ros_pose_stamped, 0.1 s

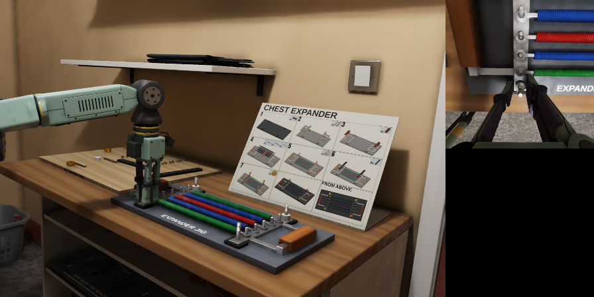R 433 -462 46, 0 0 -100, 0 -100 0, 25. Base. Camera -180 -1231 354, 75 64 -19, 66 -75 5
pose: {position: {x: 0.4334, y: -0.4616, z: 0.0465}, orientation: {x: -1.000, y: 0.002, z: -0.002, w: 0.000}}
gripper: {position: 0.0246}
base: {forward: 0.0000, left: 0.0000, turn_left: 0.000}

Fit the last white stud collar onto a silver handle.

pose: {position: {x: 0.4334, y: -0.4616, z: 0.0565}, orientation: {x: -1.000, y: 0.002, z: -0.002, w: 0.000}}
base: {forward: 0.0000, left: -0.0001, turn_left: 0.000}
